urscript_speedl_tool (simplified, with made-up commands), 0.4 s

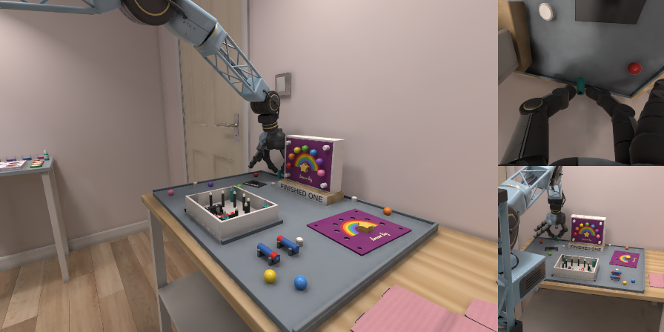R 122 222 949, 23 94 26, -76 1 65, 17, tips 0 -21 176, 30 124 157, 0 19 178, -30 124 157. Camera 280, 0 22 98, 100 1 0

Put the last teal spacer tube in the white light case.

speedl(in_tool([0.000, 0.000, 0.000, 0.00, 0.00, 0.00]), a=5)
rq_move(255)
set_thumb([0.000, 0.003, -0.002])
set_index([0.000, 0.000, 0.000])
set_middle([0.000, -0.008, -0.004])
set_ring([0.000, 0.000, 0.000])
